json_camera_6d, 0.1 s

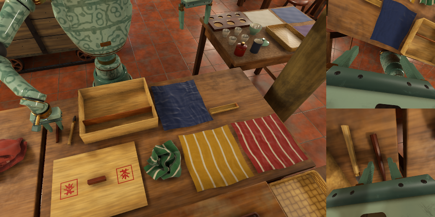R -505 93 902, -3 61 79, -95 22 -21, 37. L 133 -366 818, 3 70 71, -91 31 -26, 110. Base. Camera 813, 3 -60 -80
{"right": {"position": [-0.505, 0.093, 0.902], "rotation": [0.302, 0.759, -0.577, -0.953, 0.222, -0.207], "gripper": 0.037}, "left": {"position": [0.133, -0.366, 0.818], "rotation": [0.403, 0.643, -0.651, -0.915, 0.308, -0.262], "gripper": 0.110}, "base": [0.000, 0.000, 0.000]}

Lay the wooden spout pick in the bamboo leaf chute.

{"right": {"position": [-0.505, 0.094, 0.903], "rotation": [0.302, 0.759, -0.577, -0.953, 0.222, -0.207], "gripper": 0.037}, "left": {"position": [0.133, -0.366, 0.818], "rotation": [0.403, 0.643, -0.651, -0.915, 0.308, -0.263], "gripper": 0.110}, "base": [0.000, 0.000, 0.000]}
